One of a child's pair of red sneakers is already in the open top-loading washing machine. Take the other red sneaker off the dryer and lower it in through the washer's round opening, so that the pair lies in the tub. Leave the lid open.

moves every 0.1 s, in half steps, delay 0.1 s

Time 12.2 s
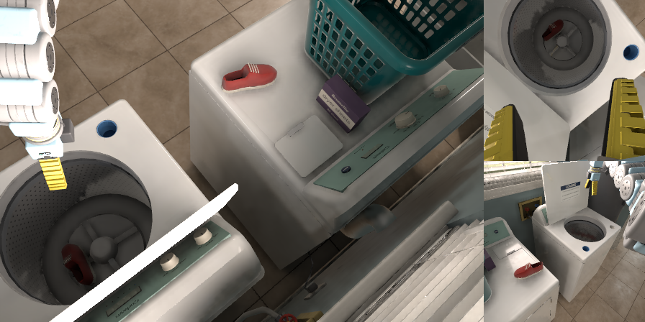C569 R431713328495600495484504599092e432650388

hold
R516506494498508495500
R539518487494522484500
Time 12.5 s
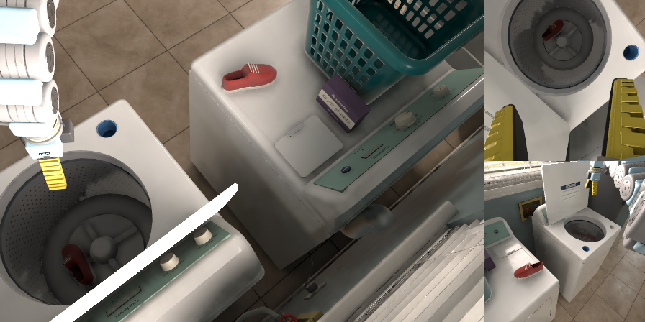C569 R432713327496600495487505599092e432651388

R563532483492534474500e495544502
R575540480492544465500
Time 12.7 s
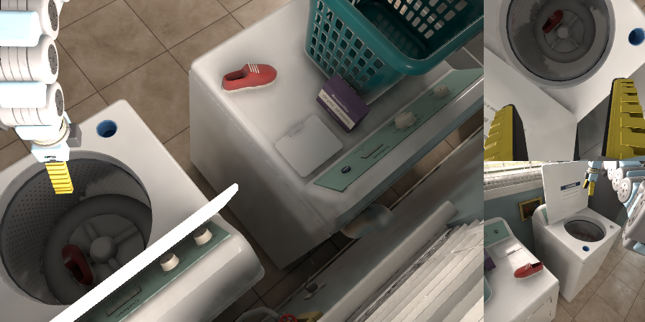C569 R439717326505600492500508600092e432656387

R584538480493550462500
R591542485495552458500
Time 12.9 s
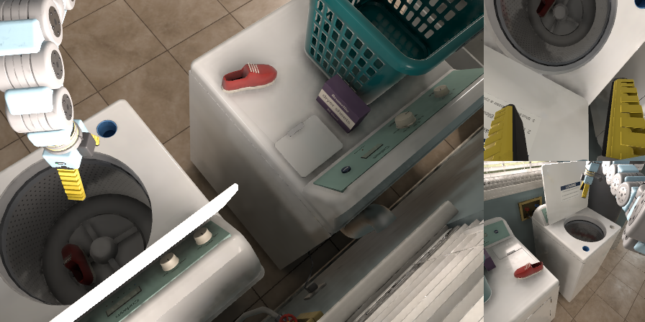C569 R446720324514598489514509599092e432659387

R592540487500552458500e512594512
R592540492504554458500e518590513
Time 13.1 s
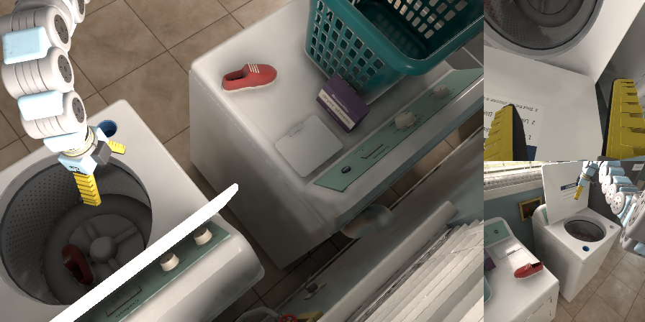C569 R456724322526595484535506594092e433669388

R593536494507554457500e528594522
R597538501510554454500e533598524
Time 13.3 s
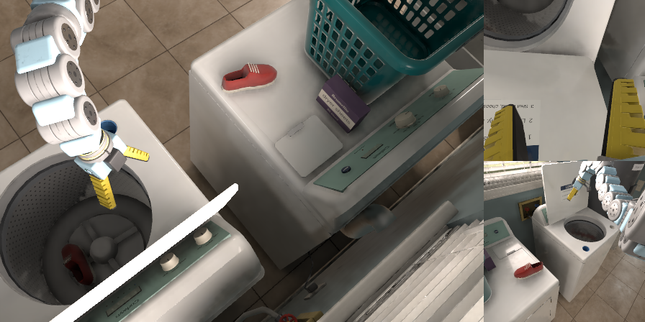C569 R466728321536591480553497585092e435678389

R594538506515554454500e539596531
R594536511518554456500
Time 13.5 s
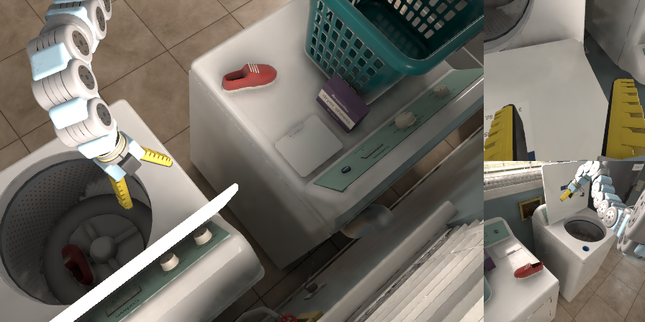C569 R479733322549584476570479568092e441693393

R594532517523552455500
R595534524525550454500
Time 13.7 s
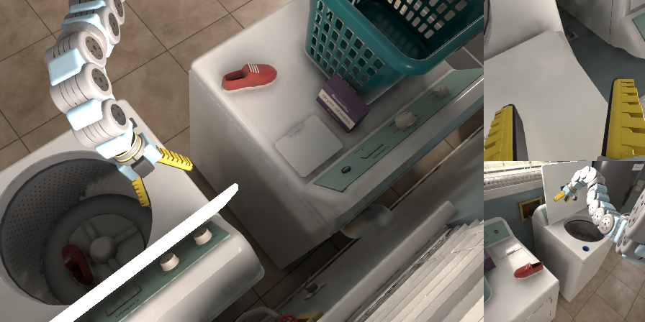C569 R489737324557578473577461550092e447701396

R592532529529550456500
R591532537535550457500
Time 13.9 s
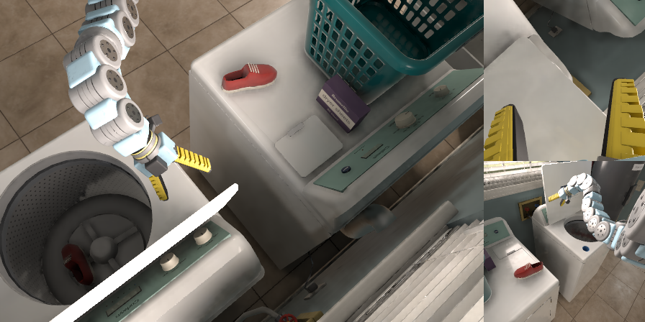C569 R499740327563571470577444530092e454710401

R589528541537548458500
R588530547539544459500
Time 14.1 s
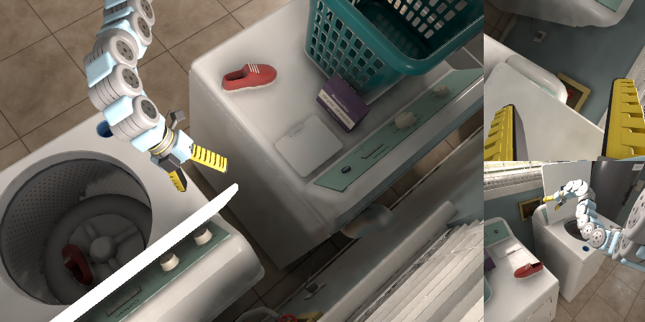C569 R509743332568566468571430507092e462717407

R584526552542542462500
R581528559545540466500
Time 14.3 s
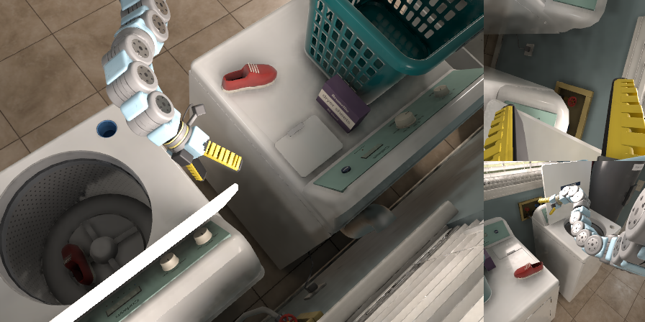C569 R518746337572561466559421485092e470722414

R579526563546540466500
R576528568549538470500
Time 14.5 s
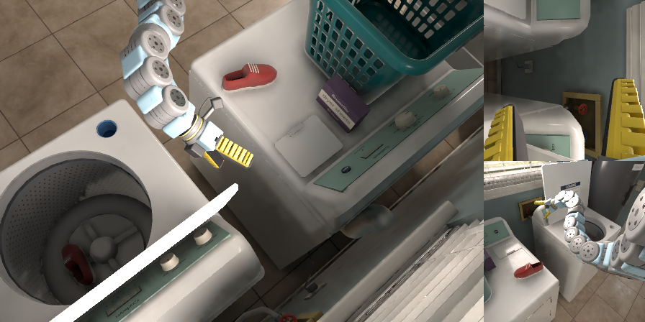C569 R526749344575557466545419462092e480726422

R572528573550538473500e582522575
R570528577551536475500e572530577
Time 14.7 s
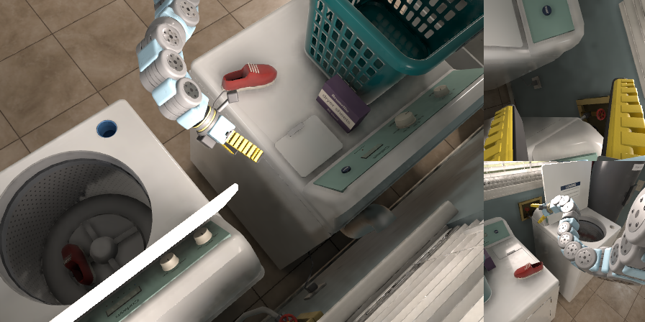C569 R532751350575556466533422447092e484727426

R567528579552536478500e567524575
R566530581551534480500e564516576
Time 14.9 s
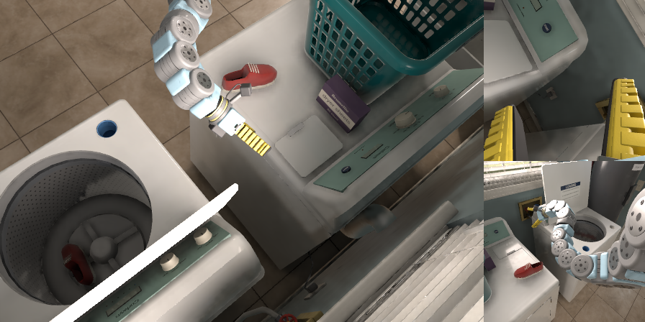C569 R541755361576556466514436425092e496731438

R560530585552534482500e559512578
R556532588553534485500e552512577
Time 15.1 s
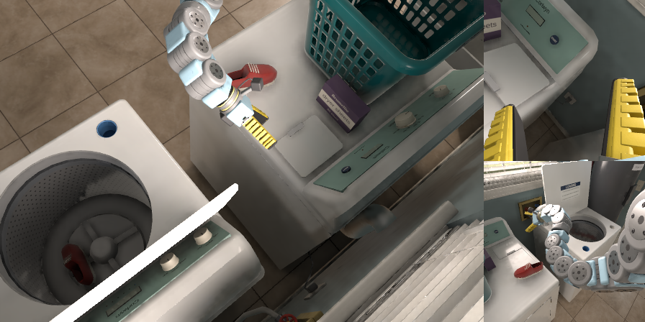C569 R548758370576557468499451413092e502733447

R555532587554534488500e544512576
R553532586553534491500e540512571
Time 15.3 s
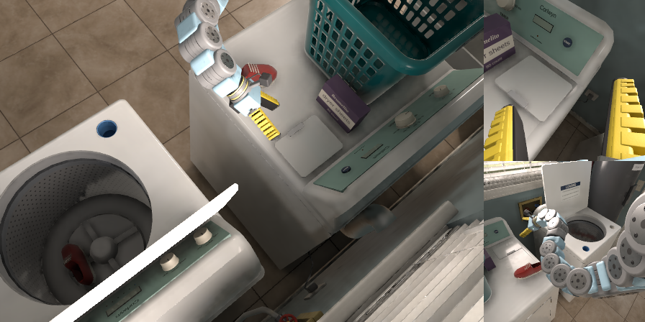C569 R553761380575559470485471406092e507734456

R542530577547530493500e529512562
R535528567539524496500e525506551
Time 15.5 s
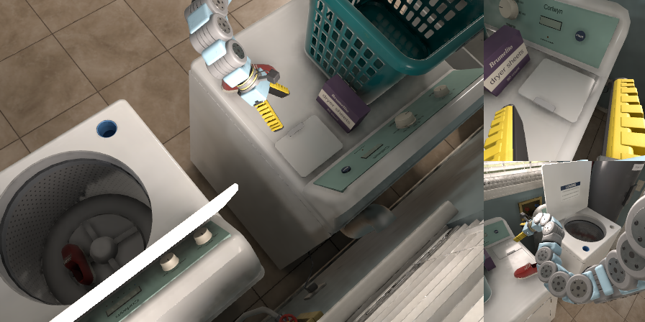C569 R558764389573563472473489404092e510735463

R522518543525516498500
R509506518
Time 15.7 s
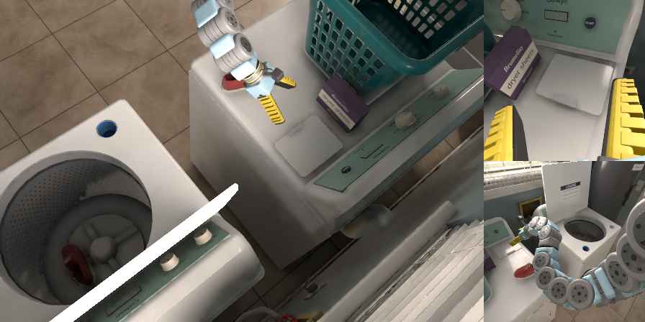C569 R561767394572565474466499406092e513735467

hold
hold
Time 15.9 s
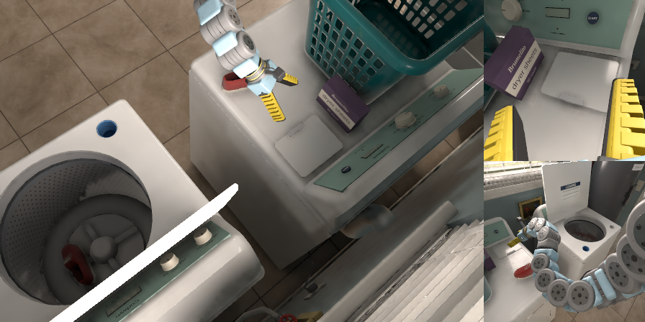C569 R561767394571565474466500406092e513735467

R500500500
B500498502
B500491508
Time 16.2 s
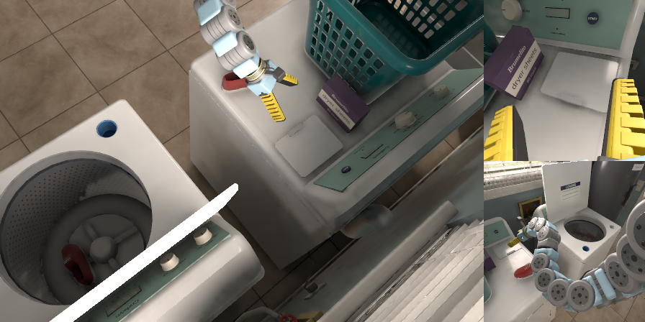C569 R561767394571565474466500406092e513735467

B500482516
B499473524
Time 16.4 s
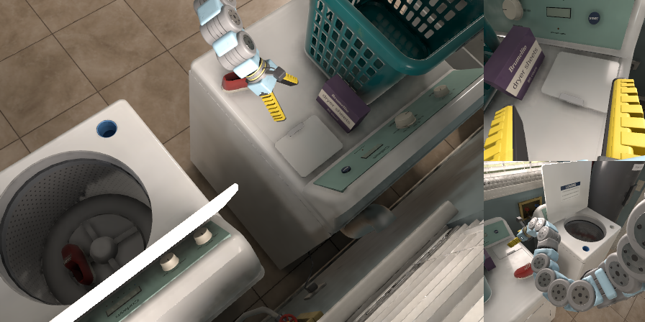C569 R561767395572565475468500405092e511735467

B499465531
B498457538
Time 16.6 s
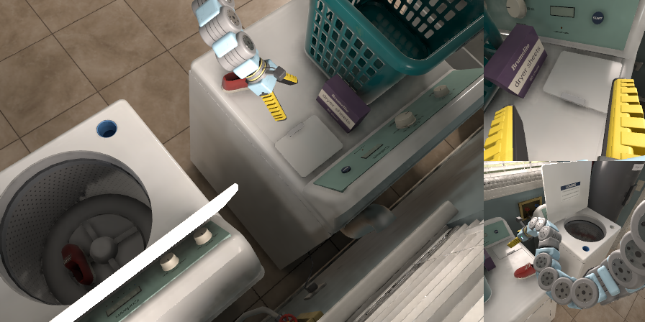C569 R561767396573565478471500404092e508735466

B496451544
B494445549
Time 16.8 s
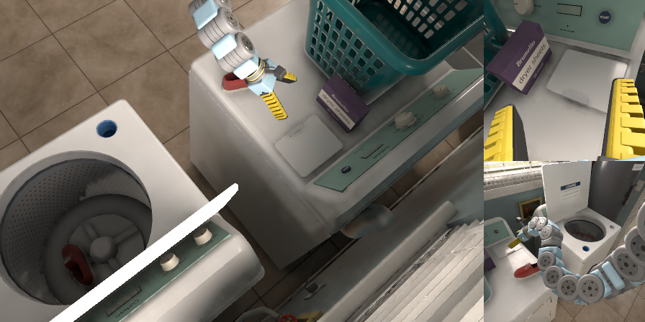C569 R561767398574565483477500403092e503735464

B491440553
B487436556
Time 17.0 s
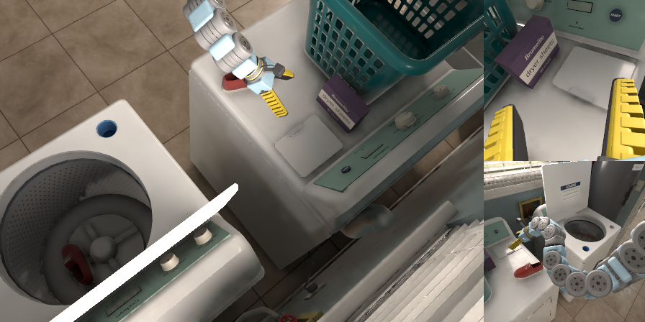C569 R560767401575565488485500401092e496735463

B484434558
B482434558
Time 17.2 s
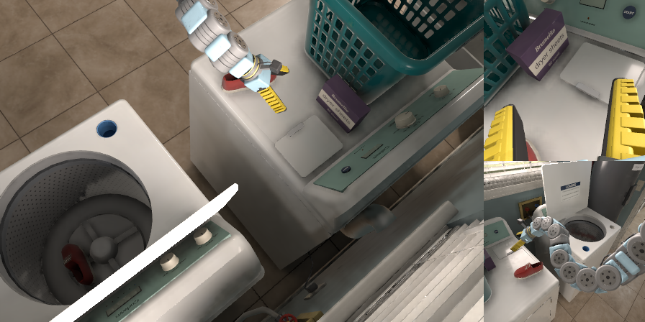C569 R556767405576565495494500400092e488735461

B479435558
B477438558
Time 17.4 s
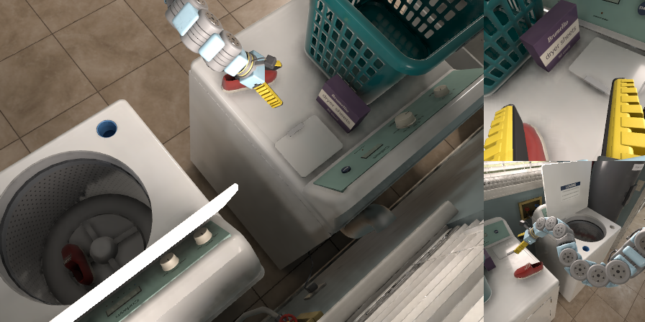C569 R552767409576565502503500400092e479735459

B475442555
B474447551
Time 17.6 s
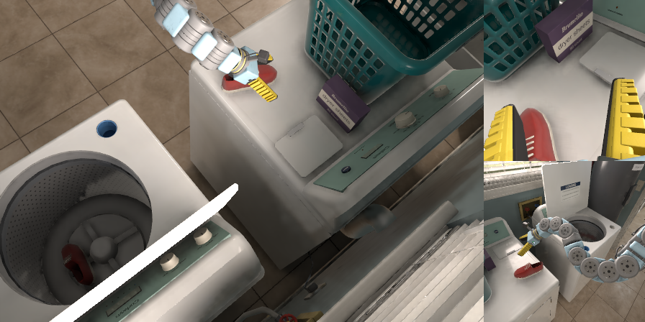C569 R547767415575565508512500401092e470735458

B475453547
B476459542
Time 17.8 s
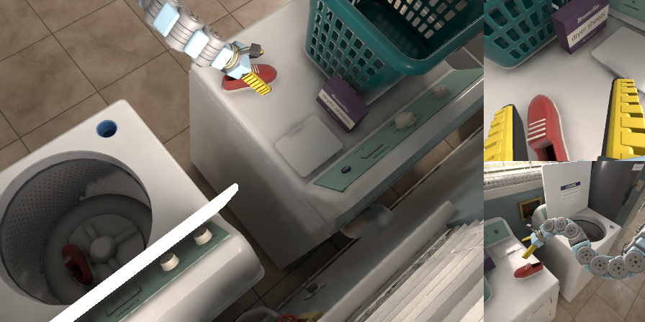C569 R542767419574565514519500402092e461735458

B478467536
B482474529
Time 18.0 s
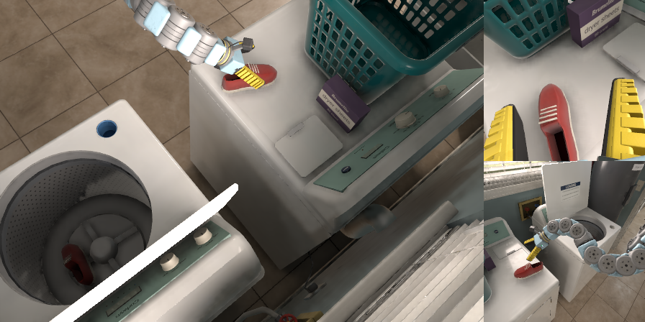C569 R538767423574565518524500403092e458735457

B487481521
B491488513
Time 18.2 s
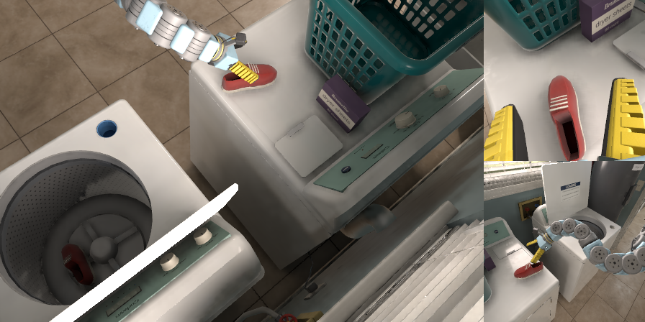C569 R533767427573565522529500404092e450735457

B496495506
hold
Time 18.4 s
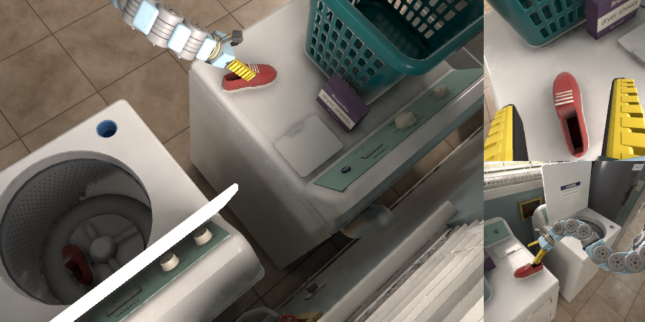C569 R531767428572565523531500405092e449735457

hold
hold
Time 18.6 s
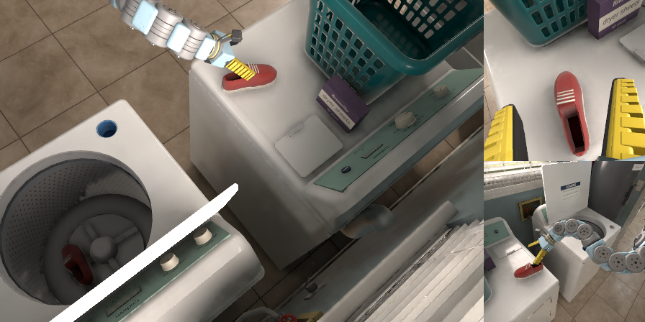C569 R532767429572565523531500405092e449735457

hold
R513524507498500505500
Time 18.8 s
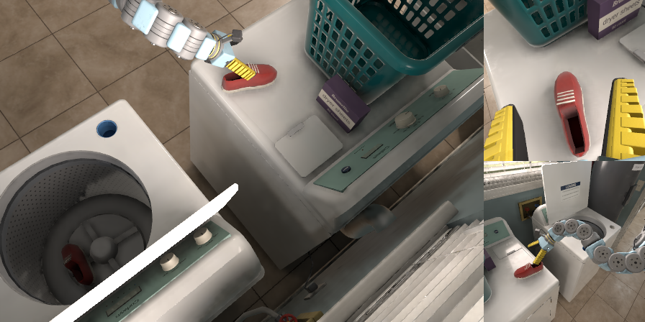C569 R532767429572565523531500405092e449735457

R524550512497498511500
R526568516497498515500
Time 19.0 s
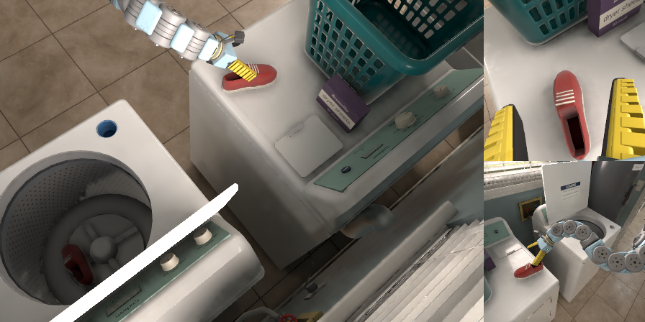C569 R535772430569568523532500405092e451736456

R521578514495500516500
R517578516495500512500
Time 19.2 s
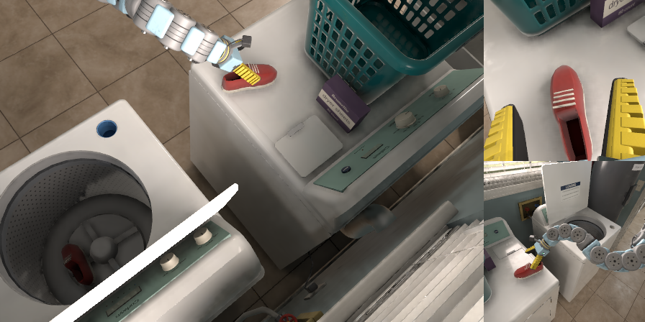C569 R537781431565573522532500405092e452739455

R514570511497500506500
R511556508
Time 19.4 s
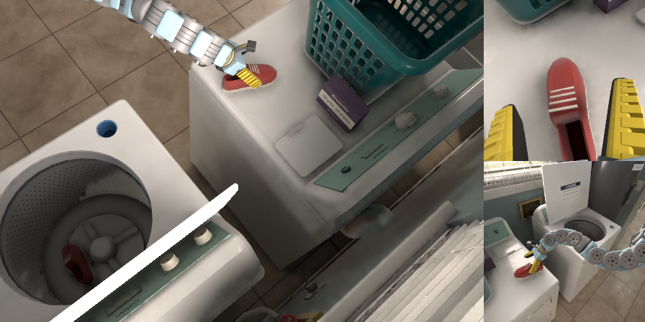C569 R539788432563575521532500405092e453742453

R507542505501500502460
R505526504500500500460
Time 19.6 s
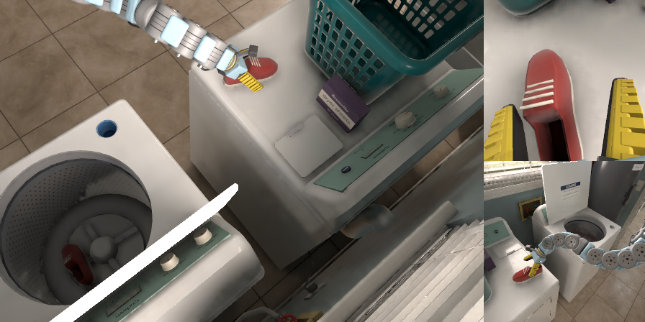C569 R540793433562576521532500405092e453743452

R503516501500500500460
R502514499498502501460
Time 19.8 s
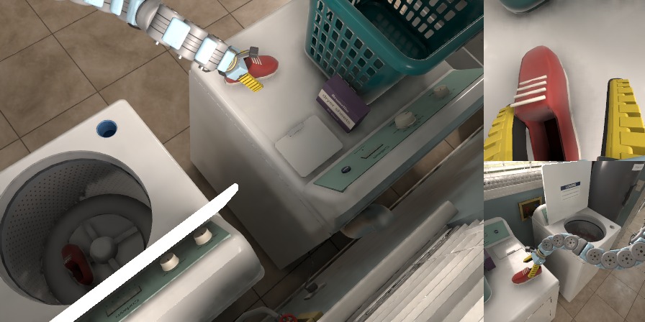C569 R541794434562575522533501405071e453744452

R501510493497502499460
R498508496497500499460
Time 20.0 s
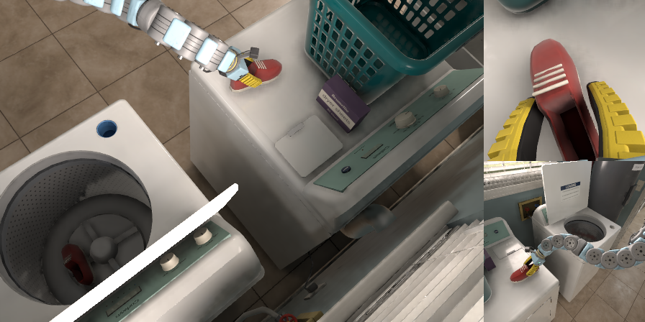C569 R541794434562575522532501405054e453744452

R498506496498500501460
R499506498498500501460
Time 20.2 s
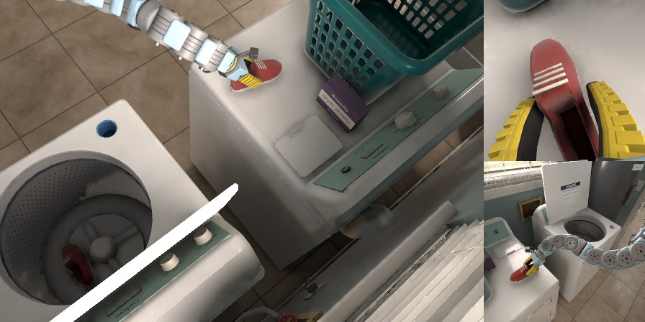C569 R541794434562575522532501405054e453744452

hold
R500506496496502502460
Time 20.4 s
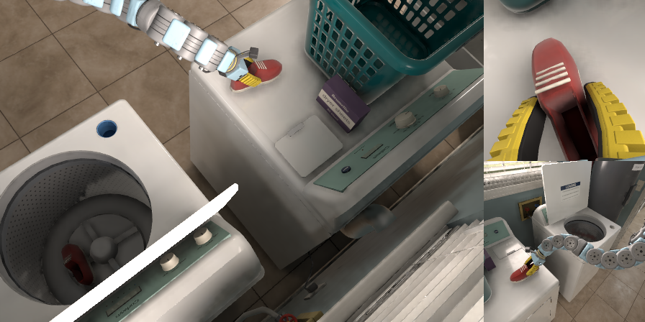C569 R541794434562575522532501405045e453744452

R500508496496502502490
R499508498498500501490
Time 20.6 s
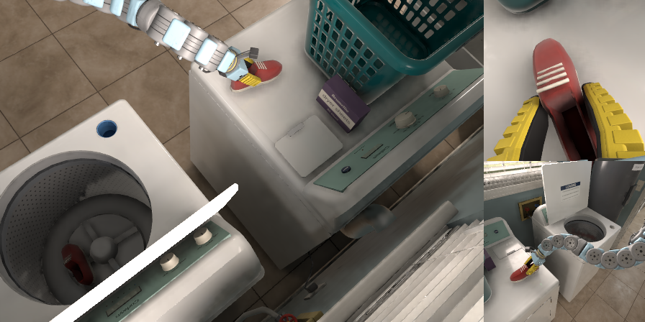C569 R541794434562575522532501405041e453744452

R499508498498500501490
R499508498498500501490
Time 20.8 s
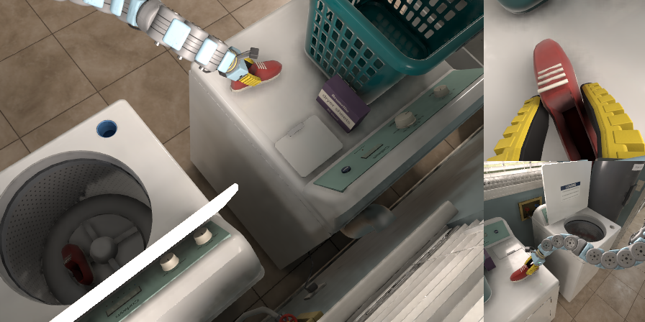C569 R541794434562575522532501405038e453744452

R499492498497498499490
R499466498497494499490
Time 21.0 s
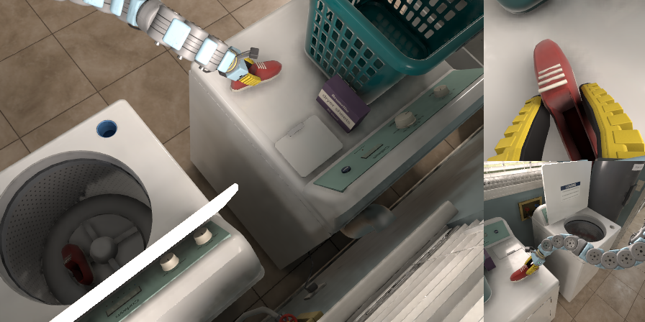C569 R540794433562575521532500405037e453744452

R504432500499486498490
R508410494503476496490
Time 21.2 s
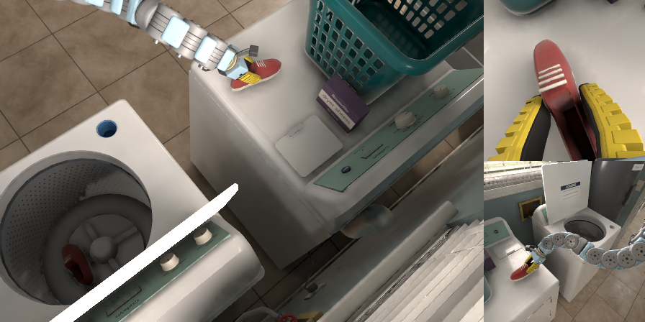C569 R540787433561575524536500407035e454741452

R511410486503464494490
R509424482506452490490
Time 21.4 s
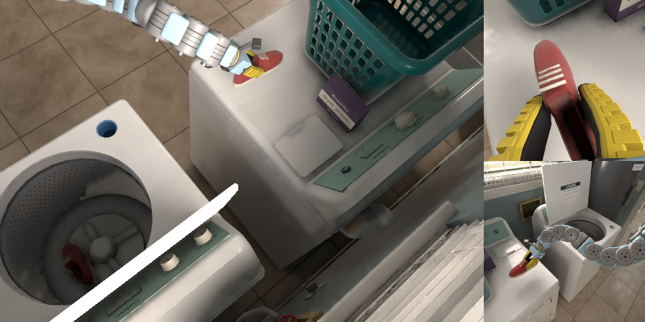C569 R541777432560574532548500412035e458736446

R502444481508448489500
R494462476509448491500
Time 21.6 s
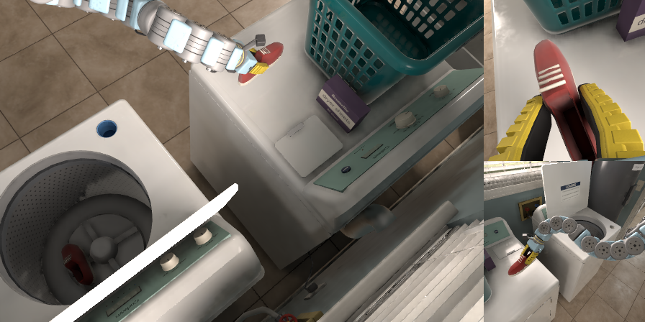C569 R542771430555571545564499423034e461733434

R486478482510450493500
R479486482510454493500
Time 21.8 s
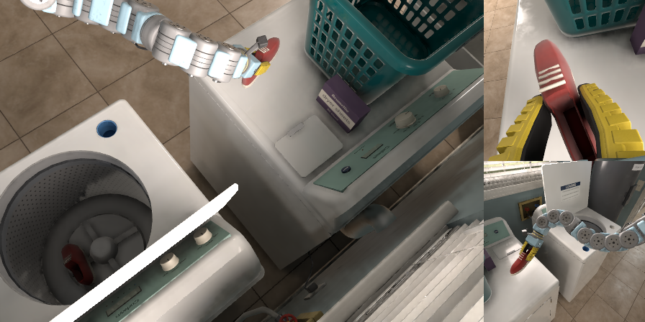C569 R541769428547568556577500436034e462731421

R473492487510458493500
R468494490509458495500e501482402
